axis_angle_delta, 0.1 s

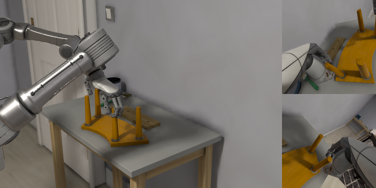R 574 -111 145, 0 0 -100, 32 -95 0, 30, tips 15 29 134, 26 77 136, 6 73 136, -11 72 131. L 644 153 144, 0 0 -100, -87 50 0, 31, tips 15 -30 133, 25 -76 135, 6 -78 135, -11 -74 131. Base. Camera -197 -1369 745, 55 76 -34, 81 -59 -2

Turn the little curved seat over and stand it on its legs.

right position: 0.0 0.0 0.0; rotation: -0.39 0.90 0.18 0.1; gripper: 3.6; thumb: -0.1 -0.4 0.0; index: -0.1 0.0 0.0; middle: 0.1 0.3 0.0; ring: 0.0 0.5 0.0
left position: 0.0 0.0 1.3; gripper: 3.5; thumb: -0.1 0.3 0.0; index: 0.0 0.0 0.1; middle: 0.0 0.0 0.1; ring: 0.0 -0.3 0.0
base: 0.0 0.0 0.0
